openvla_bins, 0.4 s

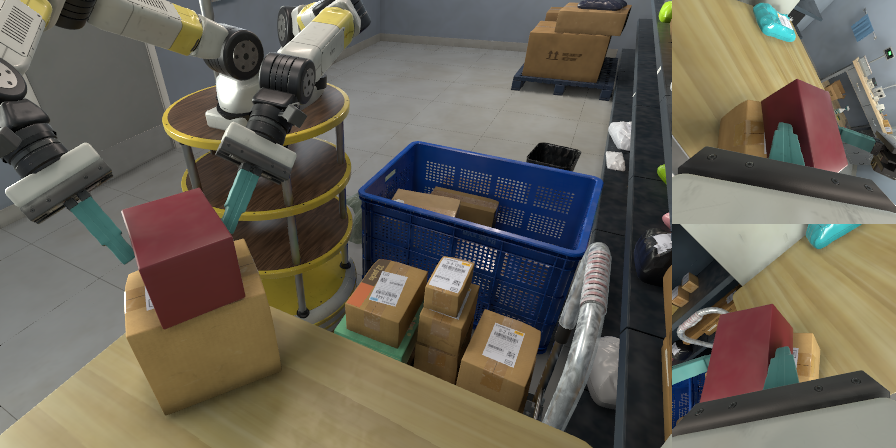R -287 40 578, 59 78 19, -69 61 -38, 0. L -162 1 635, -32 92 -24, -85 -39 -37, 0. Camera 1343, -4 -82 -57

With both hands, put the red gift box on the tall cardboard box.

107 132 115 128 128 128 0 148 115 137 128 128 128 0
